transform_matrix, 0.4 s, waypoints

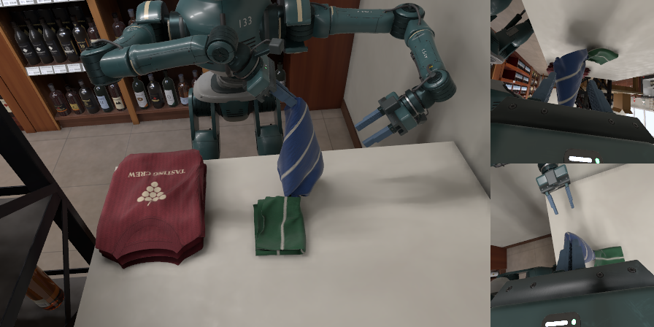R 420 153 1143, 3 70 -72, 100 -5 0, 3. L 405 357 999, 7 -78 -62, 100 3 8, 60. Base. Camera 1109 50 1678, -68 -2 -73, 4 100 -6
right matrix: 0.036 0.999 0.033 0.420 0.716 -0.049 0.697 0.153 0.697 -0.001 -0.717 1.143; gripper: 0.003
left matrix: 0.042 0.996 0.073 0.405 0.620 0.032 -0.784 0.357 -0.783 0.079 -0.617 0.999; gripper: 0.060
base: 0.000 0.000 0.000

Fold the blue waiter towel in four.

right matrix: 0.037 0.999 0.033 0.448 0.716 -0.049 0.697 0.154 0.697 -0.002 -0.717 1.143; gripper: 0.000
left matrix: 0.042 0.996 0.075 0.433 0.620 0.032 -0.784 0.356 -0.783 0.080 -0.617 0.999
base: -0.027 0.000 0.000
